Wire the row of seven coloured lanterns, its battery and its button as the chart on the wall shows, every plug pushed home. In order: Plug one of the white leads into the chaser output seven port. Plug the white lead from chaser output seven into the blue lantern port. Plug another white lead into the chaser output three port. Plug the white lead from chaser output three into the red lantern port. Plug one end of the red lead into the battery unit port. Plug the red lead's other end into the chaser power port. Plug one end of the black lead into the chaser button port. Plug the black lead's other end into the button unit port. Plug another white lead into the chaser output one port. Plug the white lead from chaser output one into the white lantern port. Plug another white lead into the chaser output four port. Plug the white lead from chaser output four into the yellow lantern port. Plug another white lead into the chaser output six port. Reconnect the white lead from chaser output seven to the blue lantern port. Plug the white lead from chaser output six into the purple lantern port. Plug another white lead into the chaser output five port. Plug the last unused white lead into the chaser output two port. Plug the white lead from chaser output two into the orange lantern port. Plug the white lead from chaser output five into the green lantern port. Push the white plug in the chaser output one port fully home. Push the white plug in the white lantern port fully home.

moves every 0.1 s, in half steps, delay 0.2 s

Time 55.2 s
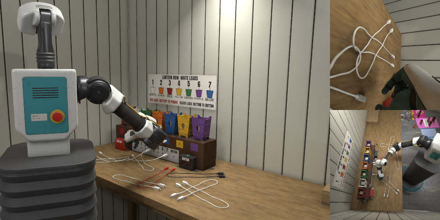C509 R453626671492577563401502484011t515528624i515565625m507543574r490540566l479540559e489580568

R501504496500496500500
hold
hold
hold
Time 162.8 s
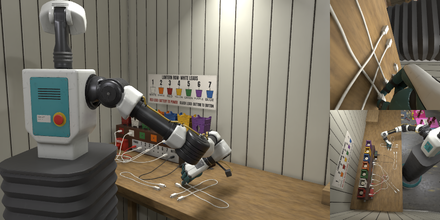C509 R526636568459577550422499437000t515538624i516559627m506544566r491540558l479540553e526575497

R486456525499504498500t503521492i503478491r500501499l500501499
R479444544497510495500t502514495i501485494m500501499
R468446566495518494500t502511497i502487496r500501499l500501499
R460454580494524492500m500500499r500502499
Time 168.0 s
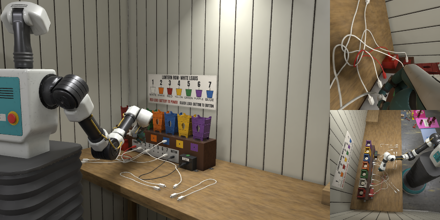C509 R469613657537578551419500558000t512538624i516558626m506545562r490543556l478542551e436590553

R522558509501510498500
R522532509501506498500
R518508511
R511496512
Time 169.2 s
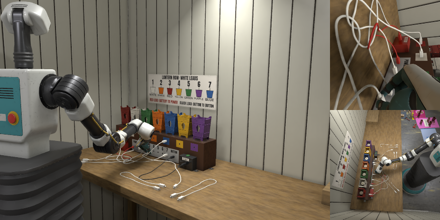C509 R477629664543577548426500567000t516537624i516559626m506545562r490543556l478542551e438586557

R505492506
R505494506
R505496506
R505496506
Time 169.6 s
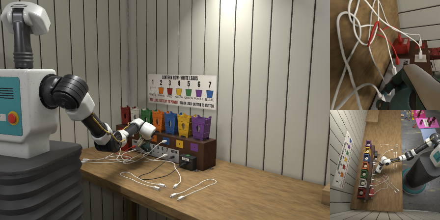C509 R478628665542575551423500563000t516537624i516559626m506545562r490543556l478542551e440584558

R504496507
R503496505
R503496503
R505494504t501514495i503485495
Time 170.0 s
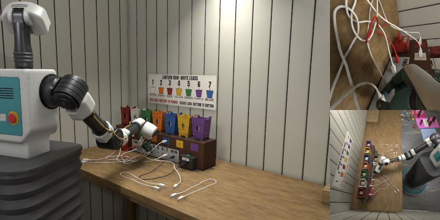C509 R479628667542576551423500563000t516537624i516559626m506545562r490543556l478542551e441582560

R505494504t501517494i503483494
Rt501519492i503480492
Rt501521491i503477490
Rt501523490i504475489
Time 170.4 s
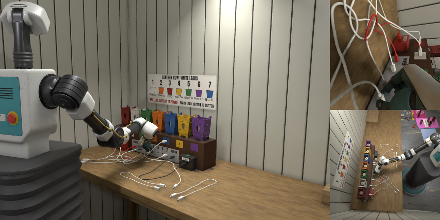C509 R480628668541576551423500563000t517537624i517559627m506545562r490543556l478542551e442581561

Rt501525489i504473488
R506496502
R509494505t502525489
R513494506
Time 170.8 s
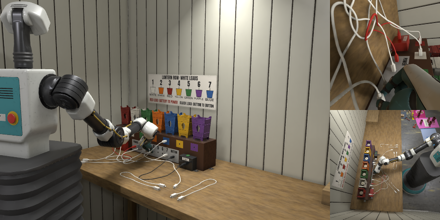C509 R480628668541576551422500563000t516538624i516558626m506545562r490543556l478542551e442581561

R514494508
R514494508
R516494509
hold
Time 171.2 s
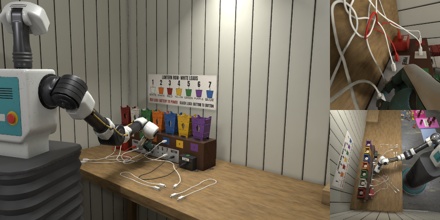C509 R480628668541576550422500563000t518538624i516558626m506545562r490543556l478542551e444578562

hold
hold
hold
R504494501501500498500t499518493i503478491
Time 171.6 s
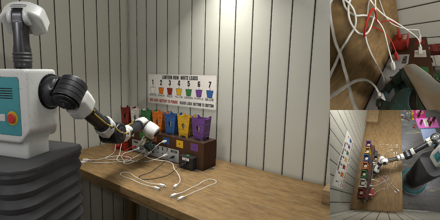C509 R481628669541576550422500563000t518539624i516559627m506545562r490543556l478542551e444577563

R498496499500500500500t500506498i501492498
R498496499t500499500i500501500
Rt500497500i500503500
R499494498t500495500i500504499
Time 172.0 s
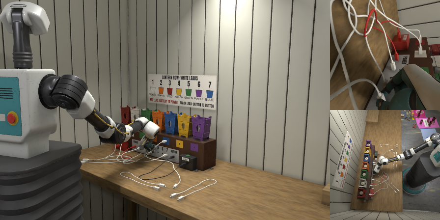C509 R481628669540576550422500563000t517538624i515560627m506545562r490543556l478542551e444578563

R493488494t499491500i500507498m500499505r500498504l500498504
R482476482t499493500m500499504r500499504l500499503
R472462473500498500500t498496501i499502500m500499507r500498507l501498505
R476438476504490501500i500498500m500500503l500500503
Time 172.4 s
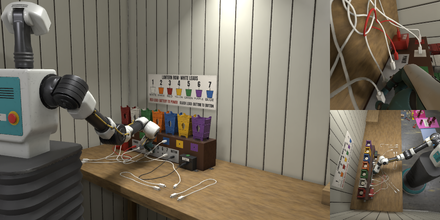C509 R481627668541576550422500563010t517531624i516566625m506544565r490542558l478541553e443581561

R484418483510480503500t499500500i500497500m500500502r500500503l500500503
R505408476515472506500m500500502r500500502l500500502
R525408466518468509500r500500502
R548420451516470509500m500500502l500500501
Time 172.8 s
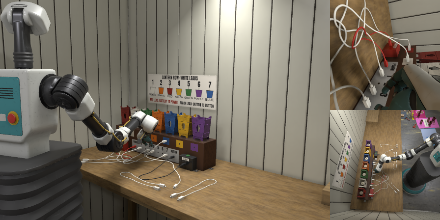C509 R476613664534574558416496555011t515529624i515566625m506544569r490541564l478540557e445585555

R566440438511476505500m500500502r500500501l500500501
R576462433503486503500m500500502
R578480431499492504500m500500502l501499501
R579492429m500500502
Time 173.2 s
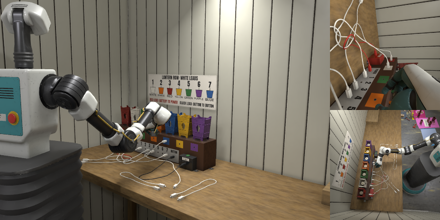C509 R488598653519569570408487537011t515529624i515566625m507543572r490540565l478540559e463583546

R580498427497500503500
R574508426493502502500
R569516422489504503500
R551526419480506505500
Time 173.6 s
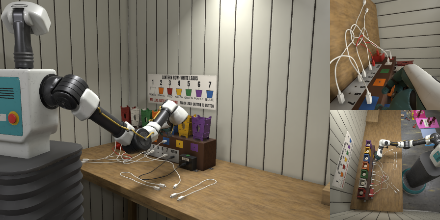C509 R506598637516571569408486536011t515529624i515566625m507543574r490540566l479539559e476579534

R529532415473508507500
R501532413464512510500
R478530412455516512500
R457526421452518515500
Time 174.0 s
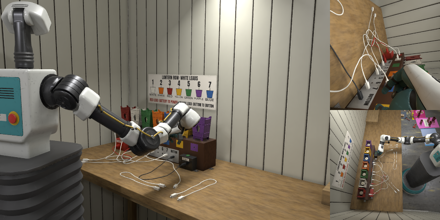C509 R515605619516582555410489543011t515529624i515566625m507543574r490540566l479539559e482578522

R446522428452522515500
R446514441459520513500
R453508455468514511500
R472502475481508507500
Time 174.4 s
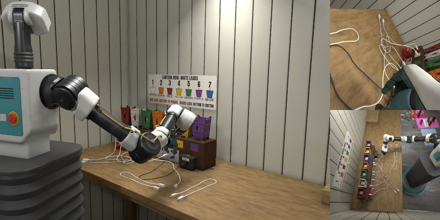C509 R506612601512597521419497558011t515529624i515566625m507543574r490540566l479539559e481582512

hold
hold
hold
B501500501
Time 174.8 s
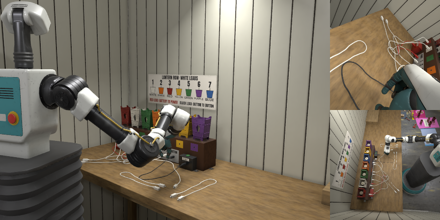C509 R501613596508599509422501562011t515529624i515566625m507543574r490540566l479539559e481583511

B507497506
B517491516
B527487525
B533484531
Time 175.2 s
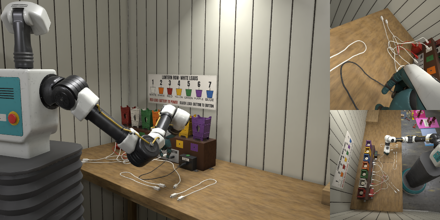C509 R501612598508599510421501561011t515529624i515566625m507543574r490540566l479539559e484583517

B534483531
B530485527
B521490519
hold
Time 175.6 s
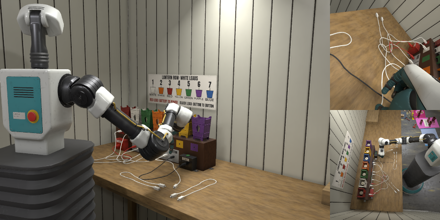C509 R505613622507599510416500554011t515529624i515566625m507543574r490540566l479539559e494583538

hold
hold
hold
hold
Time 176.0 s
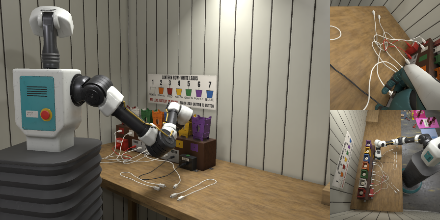C509 R504612626507599510414501552011t515529624i515566625m507543574r490540566l479539559e496582540

hold
hold
hold
hold
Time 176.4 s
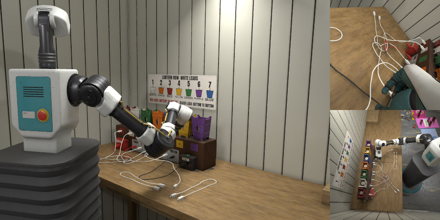C509 R505613627507599510415501552011t515529624i515566625m507543574r490540566l479539559e495583541

R504502472493498502500
R514510446486494506500
R519514426481492509500
R522516417478492510500
